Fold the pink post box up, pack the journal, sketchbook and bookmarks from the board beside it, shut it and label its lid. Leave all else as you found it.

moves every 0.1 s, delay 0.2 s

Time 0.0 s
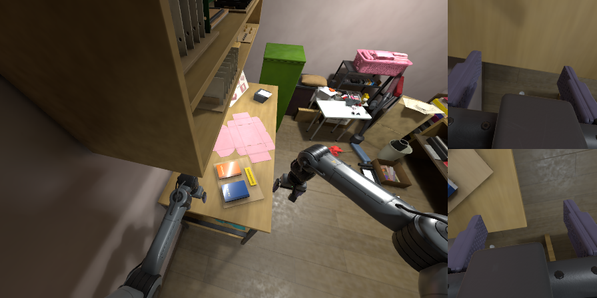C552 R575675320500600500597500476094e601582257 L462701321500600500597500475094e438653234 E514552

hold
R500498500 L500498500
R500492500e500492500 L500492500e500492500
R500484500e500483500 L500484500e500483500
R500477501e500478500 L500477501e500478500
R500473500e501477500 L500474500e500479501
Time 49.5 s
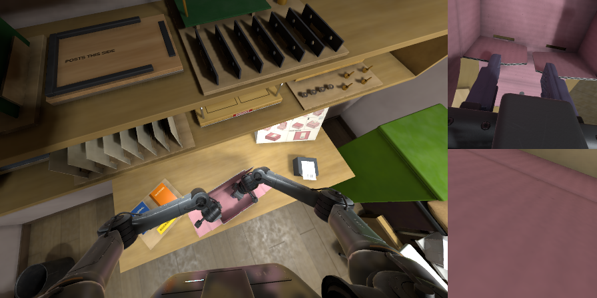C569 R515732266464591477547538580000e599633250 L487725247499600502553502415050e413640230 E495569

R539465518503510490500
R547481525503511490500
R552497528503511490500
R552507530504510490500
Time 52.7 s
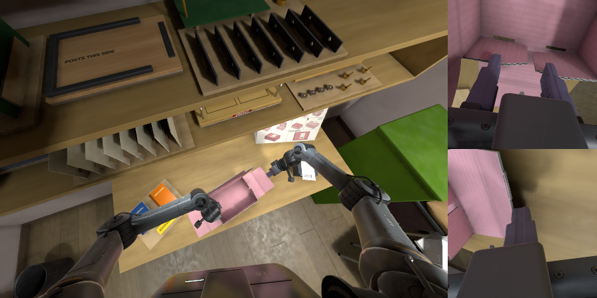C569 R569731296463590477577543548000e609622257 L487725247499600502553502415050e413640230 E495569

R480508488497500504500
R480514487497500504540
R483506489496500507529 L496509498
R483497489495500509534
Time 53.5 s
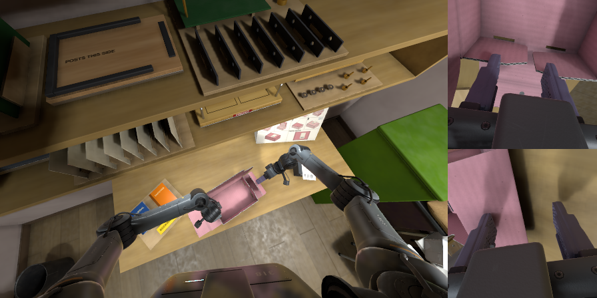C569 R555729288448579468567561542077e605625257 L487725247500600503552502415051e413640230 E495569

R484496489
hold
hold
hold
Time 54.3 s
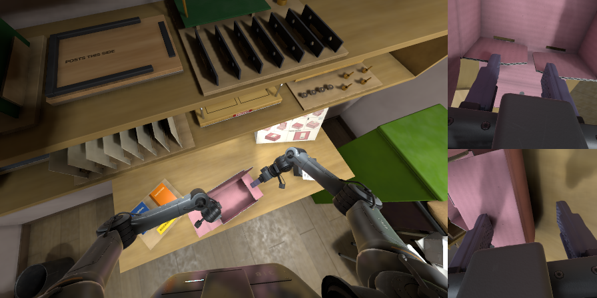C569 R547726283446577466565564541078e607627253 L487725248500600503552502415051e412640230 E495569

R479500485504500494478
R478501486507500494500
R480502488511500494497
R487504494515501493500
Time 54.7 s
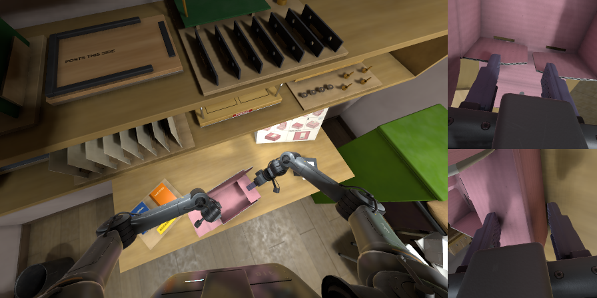C569 R539725277452582470570557544056e609629247 L487725248500600502552502415051e412640230 E495569

R495507500518502491493
R497510503521503490500e511500482
R496513503523503490492
R498515505523504492500
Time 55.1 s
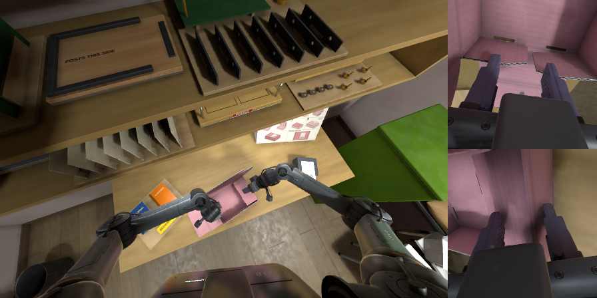C569 R534727275463593492577535554047e614629239 L486725248500600503552502415052e412640230 E495569

R496516505521504496495
R498514506520504499500
R497513506517504500497
R498511506514503502500
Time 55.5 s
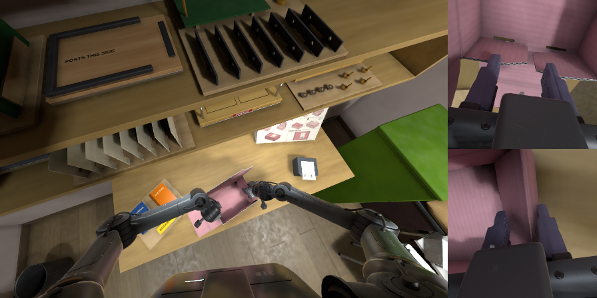C569 R534733278473593525582508556035e615631230 L487725248500600503552502415051e412640230 E495569

R498509505512501504490
R500507505507500503490
R499504503503500501490
R501502503501500500490
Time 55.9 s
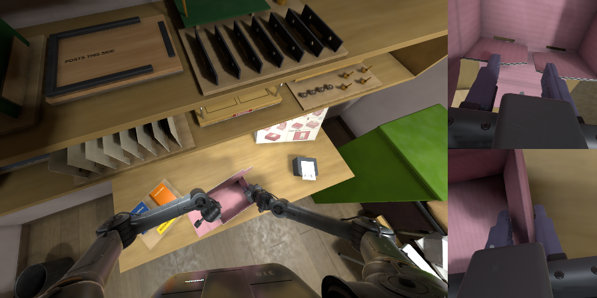C569 R535736280472586544584500554025e614632227 L486725248499600503552502415051e412640230 E495569

R502501504501500500490
R503501504
R501500503501500499491
R501500503501500499491
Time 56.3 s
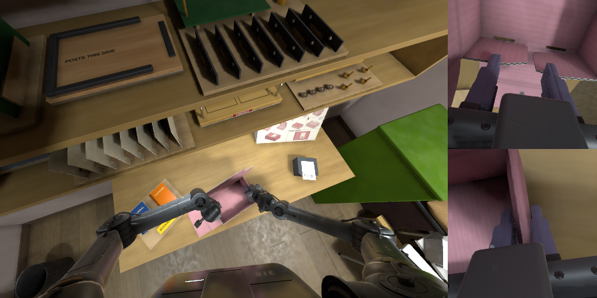C569 R535736280471585544584501554018e615632227 L487725248500600503552502415051e412640230 E495569

R500500502501500499492
R500500502500500499493
R500500501500500500493
hold
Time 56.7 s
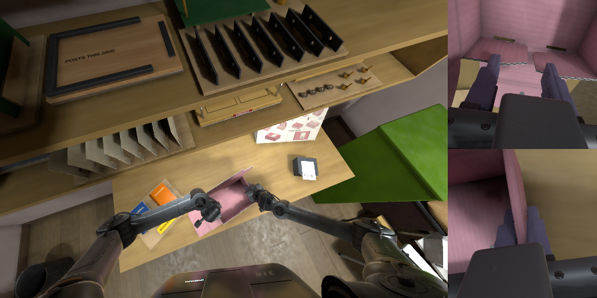C569 R536736281472585544584500553014e615632227 L486725248500600503552502415051e412640230 E495569

hold
hold
hold
hold
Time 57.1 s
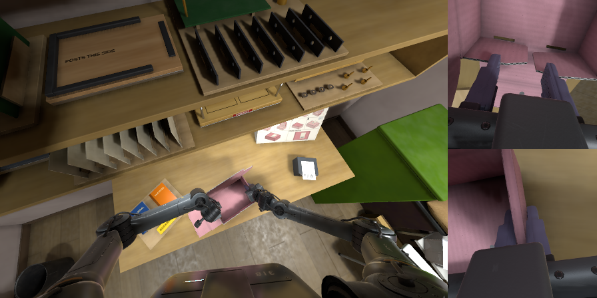C569 R536736281472585544584500554013e615632227 L486725248500600503552502415051e412640230 E495569

hold
hold
hold
hold
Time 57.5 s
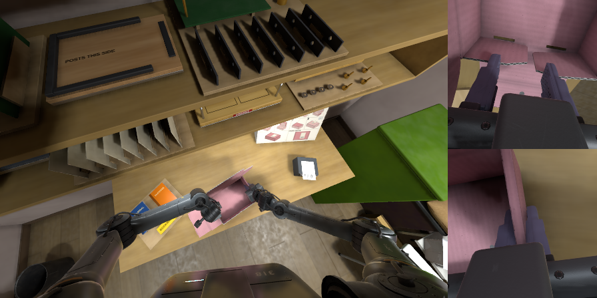C569 R536736281472585544584500554013e615632227 L486725248500600503552502415051e412640230 E495569

hold
hold
hold
R499500500500500500507 L495509501
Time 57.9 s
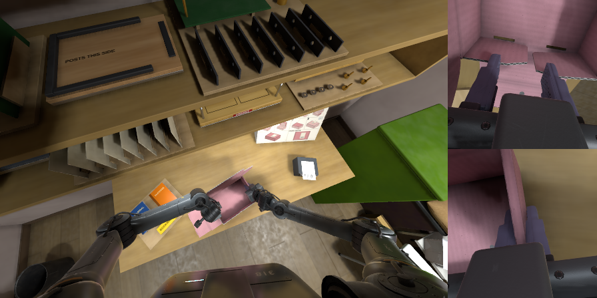C569 R536736281472585544584500554013e615632227 L486725248500600503552502415051e412640230 E495569

L494509502499498501500
hold
hold
R499502500
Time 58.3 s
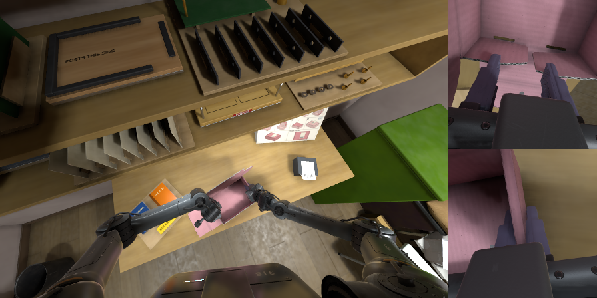C569 R536736281472585545584500554013e615632227 L486725248500600503553502415051e412640230 E495569

R499503500
R499505500
R499508500
R499511500
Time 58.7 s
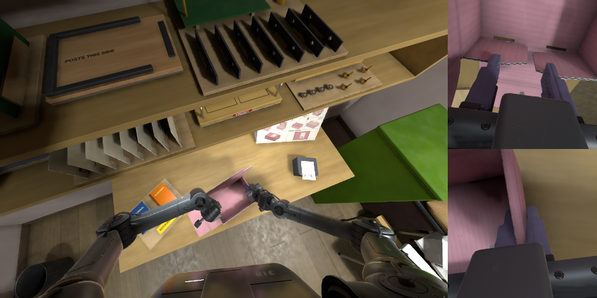C569 R536736281472585544584500554013e615632227 L486725248500600503553502415051e412640230 E495569

R499513499500500500507
R500514499
R500515499
R500517499
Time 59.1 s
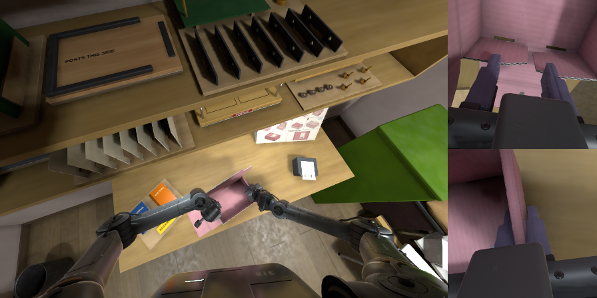C569 R536738281471585545584500554014e614633227 L486725248499600503553502415051e412640230 E495569

R499517499
R499516499
R499517500
R499518500
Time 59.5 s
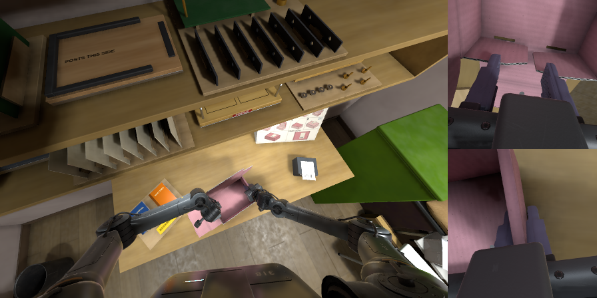C569 R536739281473586543584500554014e613633227 L486725248499600503553503415051e412640230 E495569

R499518500e491506502 L494509501498499500500
R499518500
R499517500
R499512500
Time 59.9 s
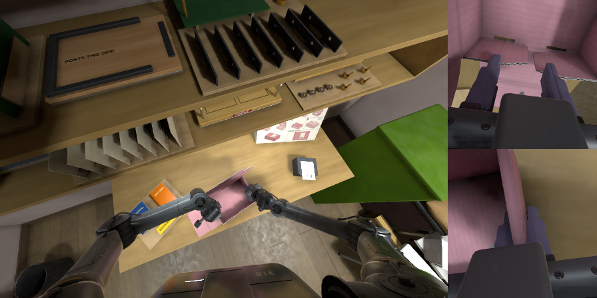C569 R536739281473586542584500554014e613633228 L486725248500600502554502416051e412640230 E495569

R499508500
R499507500
hold
hold
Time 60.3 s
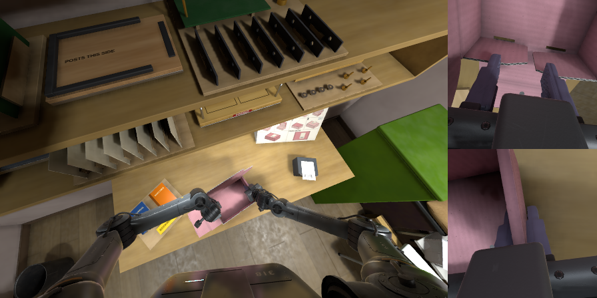C569 R536739281473587542584500554014e613633228 L487725248500600502553502415051e412640230 E495569

R498505500503500502490 L493502502
R498503500 L492495500499498501500
R498502501 L488489491499494500500
R498501501 L485485480499489500460
L478487477500478500460
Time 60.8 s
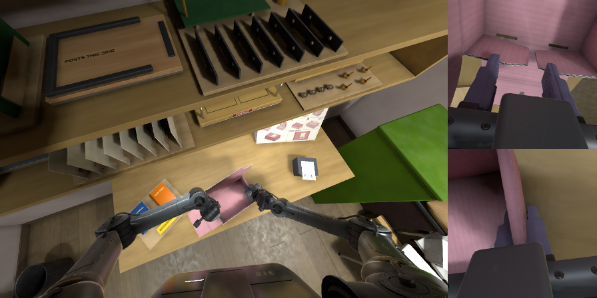C569 R536739281473587542584500554014e613633228 L485723248499600502555502417053e410640228 E495569

L475490478500467500460
R499502501 L472495478500462500500e474494467
L472498479500461500500e471489469
L471500481500461499460e469485469
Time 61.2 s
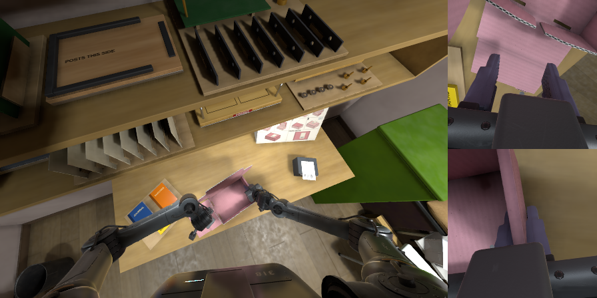C569 R536739281472586543584500554013e614633228 L475718238499600501583501444049e401639214 E495569

R499503501 L471503481500462499472e468481471
R499505501 L472509482500462499500e470478475
R499507501 L474514484500462499500e475479479
L478521487500462500500e484485482
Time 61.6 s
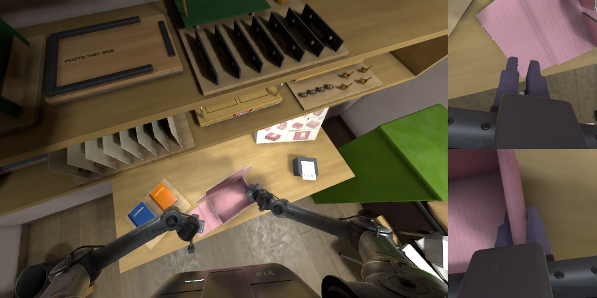C569 R536739281473586543584500554013e613633228 L462718229499600500600501500013e388631202 E495569

L484527490500465500500
L490528493501478499500
L493526496501492500500
L496520498
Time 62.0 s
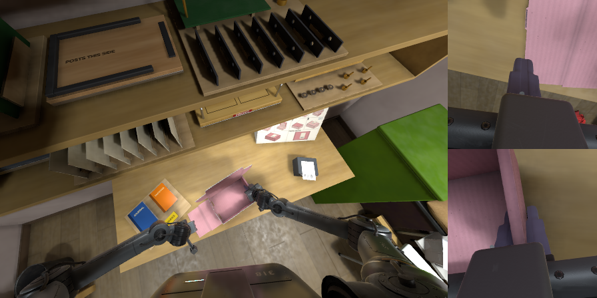C569 R536739281473587542584500554013e613633228 L454729224499600500586501551000e384627195 E495569

L499515499
L500515500
L501517501
L502514501
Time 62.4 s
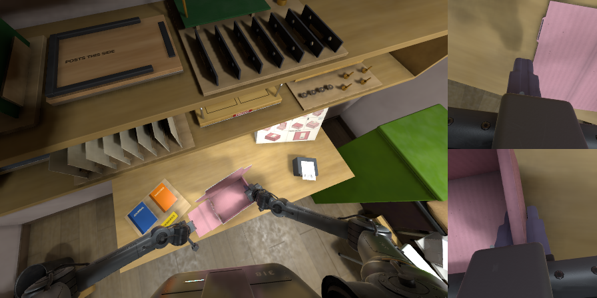C569 R536739281473587542584500554013e613633228 L452737223499600500584501554000e386630196 E495569

L503510501
L504505503
L505501503
L505501503
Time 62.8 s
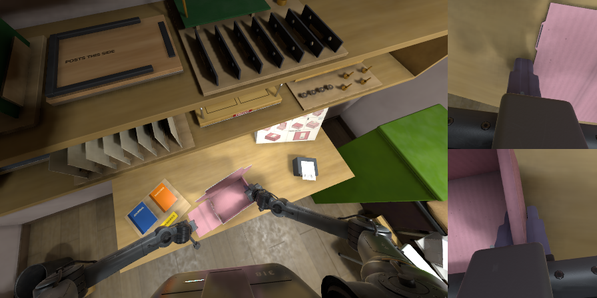C569 R536739281473587542584500554013e613633228 L454742224499600500584501554000e389632197 E495569

L506501503
R499506500 L506499503502500497500
L506496503503499494500e492495503
L507493503506499490500
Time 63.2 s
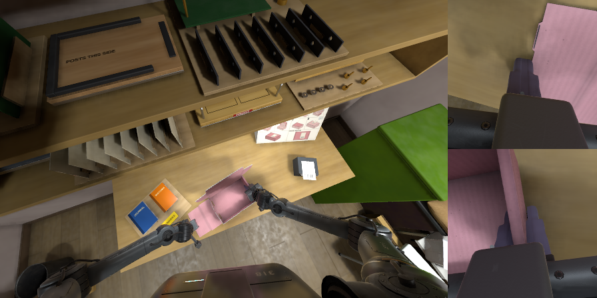C569 R536739281473587542584500554013e613633228 L454742224498600500584501554000e389632197 E495569

L508490504508500487500
L509487504509500485500
L510485505510500483500
L512484507510500483500
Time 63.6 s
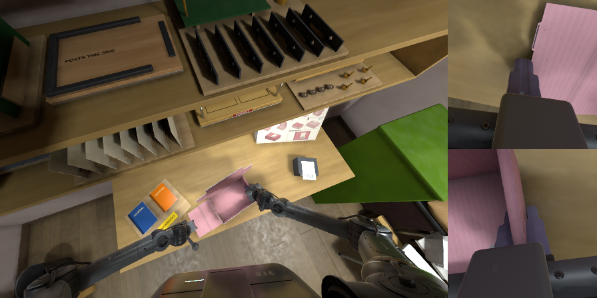C569 R536739281474587542584500554013e613633228 L455739225512599508583485553000e382626196 E495569

L514484508510500485500
L516485509509500487500
L519487511506500489510
L519491511504500493500
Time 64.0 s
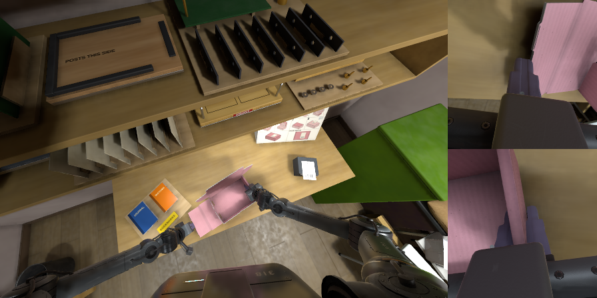C569 R536739281474587542584499554013e614633228 L457733226532592521578461549000e377620192 E495569

L518497510503499495530
L515507508503500495500
L512513507503500495540
L510506506504500494540
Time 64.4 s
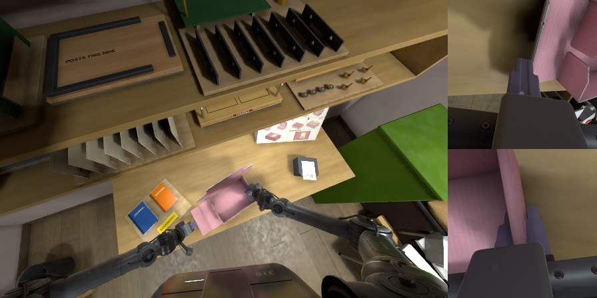C569 R536739281473587542584500554013e613633228 L463730230541587527574451547003e378622192 E495569

L514497508505500492540
L516489510505500492531e502502503
L518486511504500493525
L521488514
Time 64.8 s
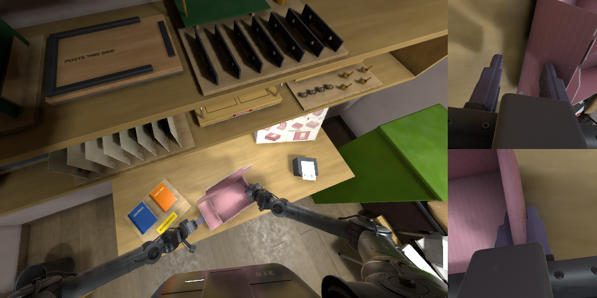C569 R536739281473587542584500554013e613633228 L469731233549581532568441543060e380624193 E495569

L522492514501500498500
L515496509
hold
L499501499500500500500
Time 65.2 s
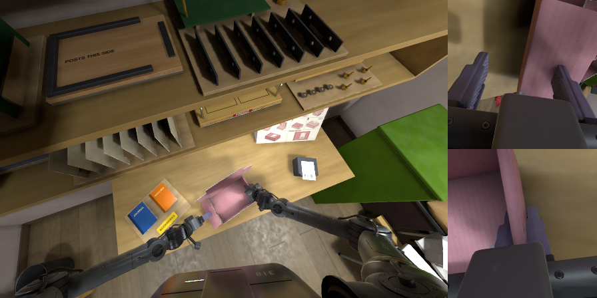C569 R536739281473587542584500554013e613633228 L478726239554577535565436541078e383627194 E495569

hold
hold
L510499507499500502492
L521497514498500504484
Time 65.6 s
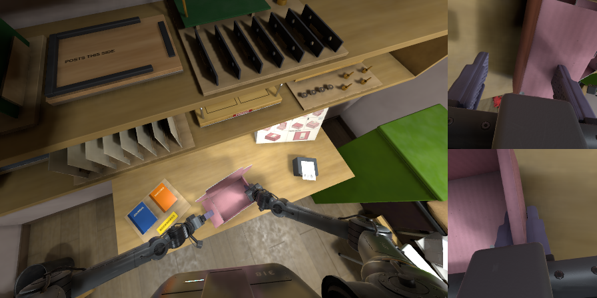C569 R536739281473587542584500554013e613633228 L478726239554576535564436541078e383627194 E495569

L525497517497500505500
L521499515496500506478
L520500514497500509500e520516515
L518502512499499513486e524517514
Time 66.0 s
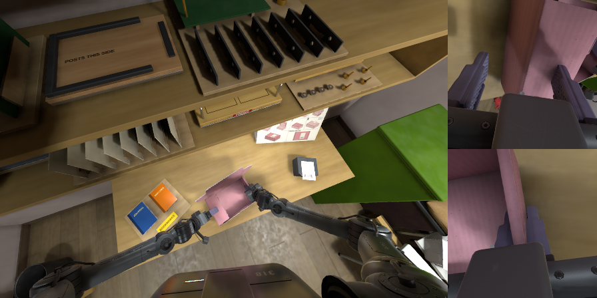C569 R536739281473587542584500554013e613633228 L487725245550580532568441543075e390633198 E495569

L510504508500499517500
L502507504500498521493
L498511503500497524500
L498514503500496524492e536516526
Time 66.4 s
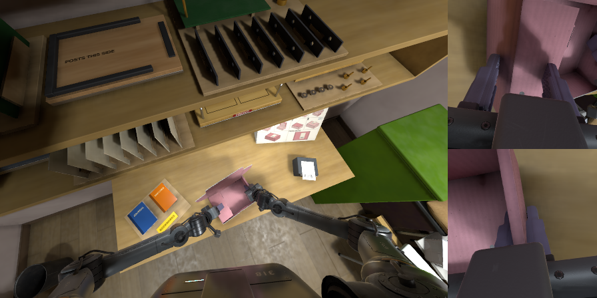C569 R536739281474587542585500553013e613633228 L492726249531590531579458545048e400639203 E495569

L495517503502495524500e538513537
L495516504505495522495e540509541
L493515503506495518500e538505537
L493513505508496515497
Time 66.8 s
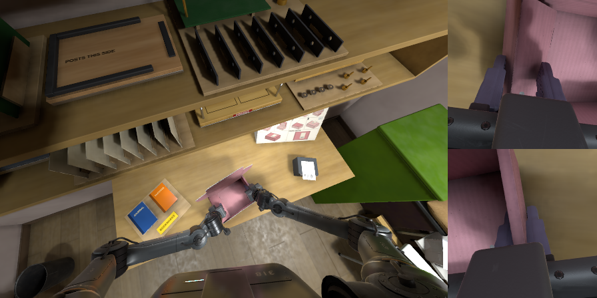C569 R536739281474587542585500553013e613633228 L491731250495594533586488550036e416645217 E495569

L493511504509497512500
L493508504508498509467
L493506502505499505500
L496503503
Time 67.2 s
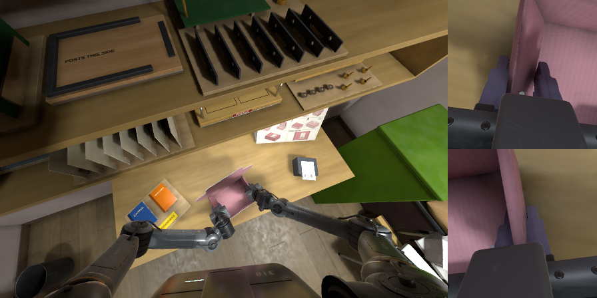C569 R536739281474587542585500553013e613633228 L489735251474587542585500553030e428645228 E495569

L498501503
L497500501
L496500501
L496500500
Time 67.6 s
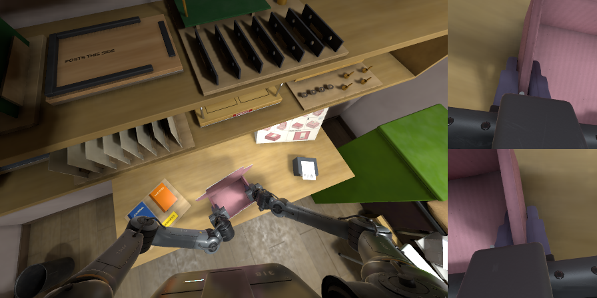C569 R537739281474587543585499553013e613633228 L487736251472585545585500553014e428645229 E495569

hold
hold
hold
hold
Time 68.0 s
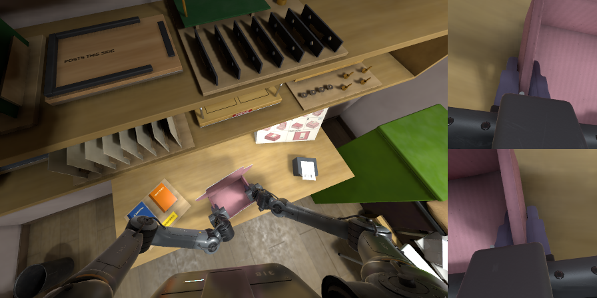C569 R536739281474587543585500553013e613633228 L487735250472585545585500553013e428645229 E495569

hold
hold
hold
hold
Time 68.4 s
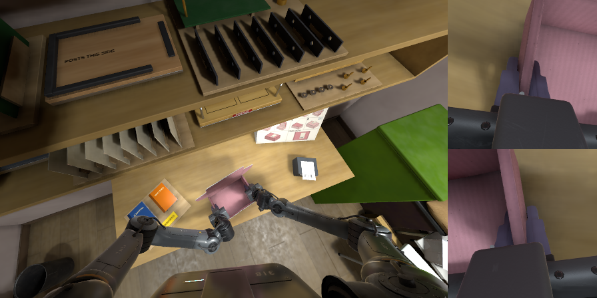C569 R536739281474587543585500553013e613633228 L487736250472585545585500553012e428645229 E495569

hold
hold
R497506498503499503507 L497502501501499500507
L497503501
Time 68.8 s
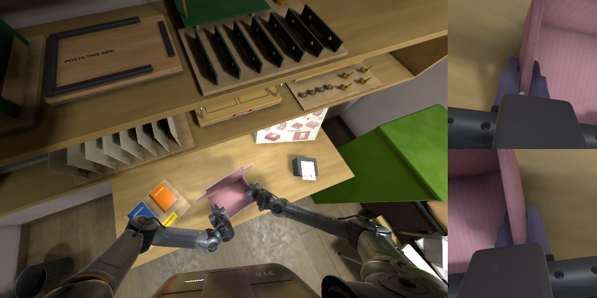C569 R536739281474587543585500553013e613633228 L487736250472585545585501553012e428645229 E495569

L497505501
L497508500
L497511500
L497513500500499500507
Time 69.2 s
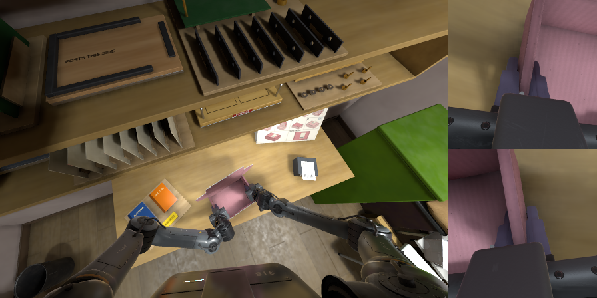C569 R537739281474587543585500553013e613633228 L487736250472585545585500553013e429645228 E495569

L497513500500499500500
R497507498 L497513500
R497509498 L497514501
R497511498 L497515501
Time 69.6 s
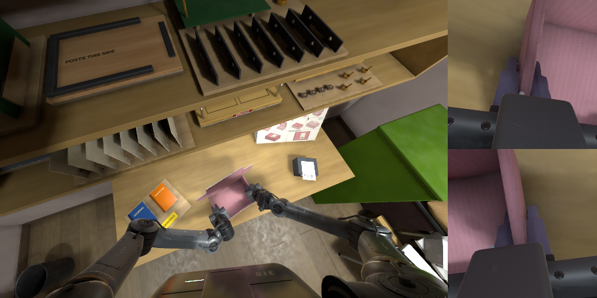C569 R537739281474587543585500553014e613633228 L487738250472586544584500554014e429646226 E495569

R497513498 L496514502
R497515498 L496514502
L496514502
R497516498 L496514502
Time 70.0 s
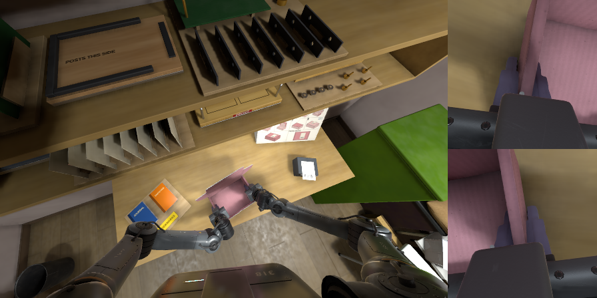C569 R536739281474586543585500553014e613633228 L487739250473587542584500554014e428646224 E495569

L496514502
R497515498
R497512498 L496510502
R497508498 L495506502
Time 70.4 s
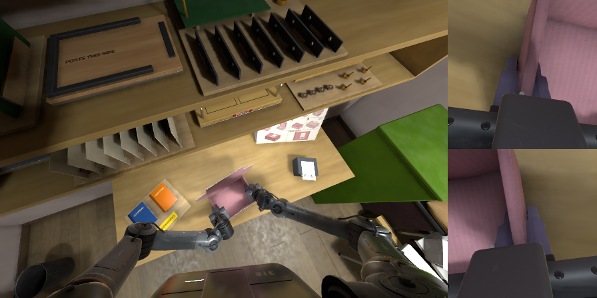C569 R536739281474586543585500553014e613633228 L487739250474587541584500554014e428646224 E495569

R497507498
hold
L496506502
hold
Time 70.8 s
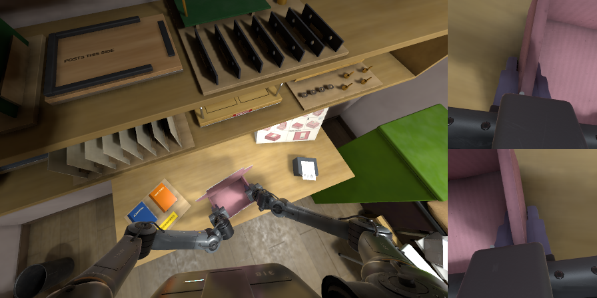C569 R536739281474587543585500553014e613633228 L487739250473587542584500554014e428646224 E495569

R497506498503499502490 L496505502504500503490
R497503498 L496503502
R496500496 L495500501504501502500
R491499487502502502500 L488499497503504502500
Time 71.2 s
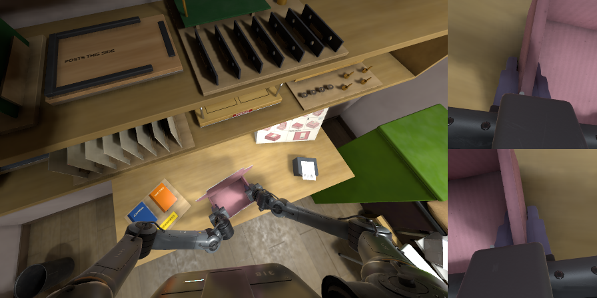C569 R536739281474586543585499553014e613633228 L487739250473586542584500554014e428646225 E495569

R486499475501506502500 L479499491502507502500
R482500466501508501500 L474500485501509501500
R482501462501509500500e486511481 L474501483500509500500
R483503465500509500500 L475503485500508500500
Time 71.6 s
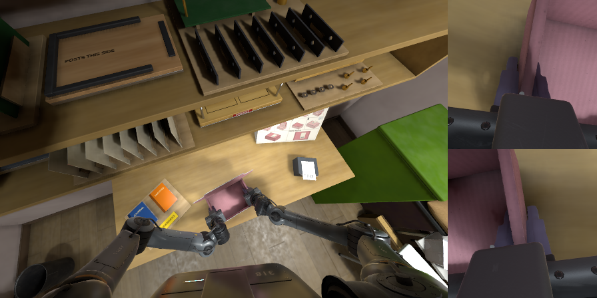C569 R532738273477585547589500545014e611636222 L479738246476585547589501545013e423643229 E495569

R485505470500507501527 L479505488500507500527
R491505481500504501500 L488505493501504500500
R496506490501501501500
L498505499
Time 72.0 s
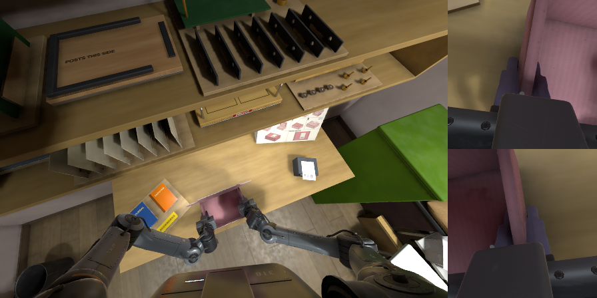C569 R527738262482586548594500535013e606640216 L472738241482585549594500535017e416641231 E495569

L498505499
R499504497
L498504499
R500501496 L499501498
R501497494 L499497496
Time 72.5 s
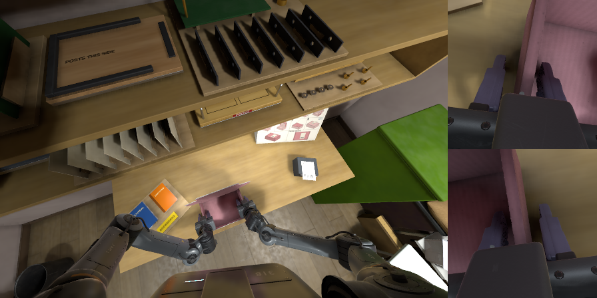C569 R526739261482586548594500535040e605640216 L471738241482585549594500535040e416641231 E495569

R503488493 L501487493
R504477494501500500500 L502477492500500500500e509491526
R506472494496497500500 L503473493497503497500e497486525
R505472494492493499500 L502473492494507495500
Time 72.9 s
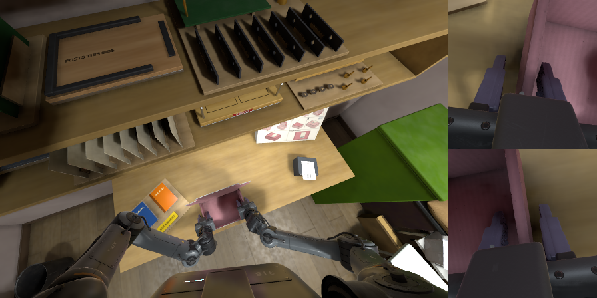C569 R527734259481585549594500535040e609638214 L472734239481585549594500535040e418639237 E495569

R505473494490492499500 L501474491492509495500
R504474493490492499500 L501473491491509495500
R505473493490491499500e521481510 L502473491491508494500
R505475493490492499500 L501475492493508494500
